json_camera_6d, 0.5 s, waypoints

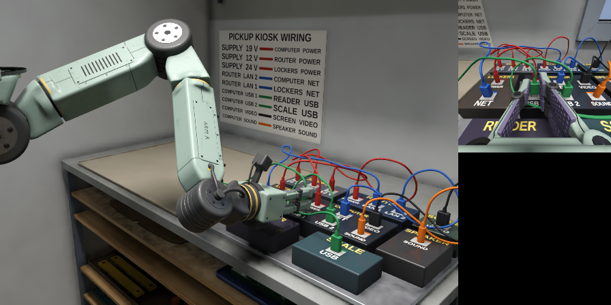R 138 88 836, 72 2 69, 68 20 -71, 16. Base. Camera 1207, -1 -96 -28
{"arm": {"position": [0.138, 0.088, 0.836], "rotation": [0.151, -0.979, -0.135, 0.677, 0.202, -0.708], "gripper": 0.016}, "base": [0.000, 0.000, 0.000]}

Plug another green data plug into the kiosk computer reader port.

{"arm": {"position": [0.138, 0.096, 0.838], "rotation": [0.169, -0.978, -0.122, 0.677, 0.205, -0.706], "gripper": 0.010}, "base": [0.000, 0.000, 0.000]}
